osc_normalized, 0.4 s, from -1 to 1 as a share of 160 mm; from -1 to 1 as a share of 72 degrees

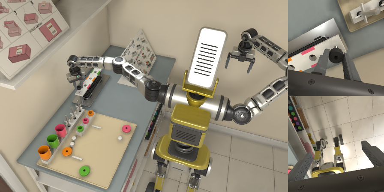R 366 -171 415, 0 0 -100, 0 -100 0, 110. L 138 764 157, 0 0 -100, -80 60 0, 30. Base. Camera -845 -34 1250, 68 23 -70, 34 -94 2

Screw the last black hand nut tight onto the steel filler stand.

[0.000, 0.000, 0.000, 0.000, 0.000, 0.000, -1.00, 0.003, -0.003, -0.179, 0.000, 0.000, 0.000, 0.64, 0.000, 0.000, 0.000]
